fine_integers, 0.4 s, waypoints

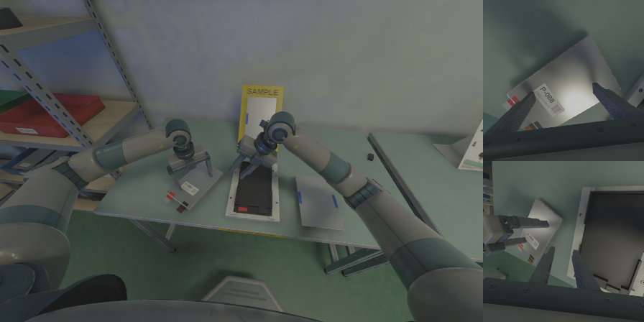R 516 74 131, 1 50 -87, 0 -87 -50, 39. L 520 260 44, 0 0 -100, 61 -79 0, 128. Base. Camera 132 10 623, 67 8 -74, 12 -99 0
51631,7399,13140,-26171,4,-79,3944,51994,25976,4440,29748,10098,2,12790,0,0,0

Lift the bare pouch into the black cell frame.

51731,7459,13086,-26179,7,-70,3944,51859,26024,5704,26657,16628,-22,12800,3,2,1
